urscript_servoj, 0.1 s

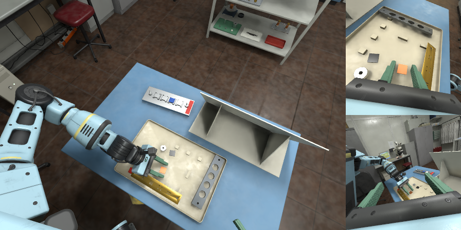R joints 66 42 -34 125 111 -46 142, 422 -40 289, 2 100 -7, 100 -2 -4, 110. L joints 77 75 -84 130 -141 25 22, 416 215 20, 46 -56 -69, -77 -64 0, 41. Torso joints 350. Base. Camera 364 67 783, 26 39 -88, 84 -54 1
servoj([1.1599, 0.7264, -0.5916, 2.1815, 1.9430, -0.8037, 2.4740]) # right
rq_move(0) # right
servoj([1.3398, 1.3077, -1.4630, 2.2690, -2.4540, 0.4420, 0.3910]) # left
rq_move(160) # left
set_torso([0.350])
set_base([0.000, 0.000, 0.0000])

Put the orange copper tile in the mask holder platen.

servoj([1.3435, 1.3058, -1.4664, 2.2655, -2.4444, 0.4459, 0.3845]) # left
